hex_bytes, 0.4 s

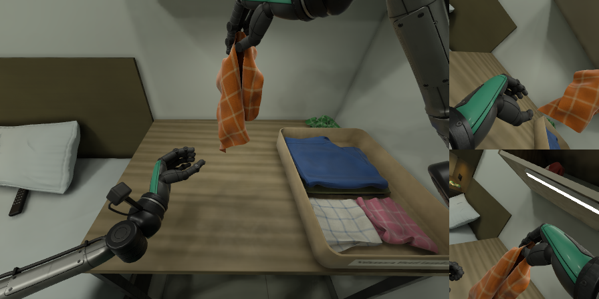R 23 78 383, -35 86 36, -49 -50 72, 0, tips 15 54 118, 20 60 126, 3 57 125, -13 51 122, -27 53 110. L -77 310 330, 80 -1 60, 60 0 -80, 34, tips 15 -22 124, 21 -72 126, 4 -72 125, -13 -72 122, -28 -74 109. Base. Head 0 32. Camera 1283, 0 65 76, 100 0 0

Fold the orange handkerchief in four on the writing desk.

800800800800800800FFF8008008008008008008008008008008008008008008007D38A68D28DB87C814A3E800800800800800800800800800800800800800800800800800800800800
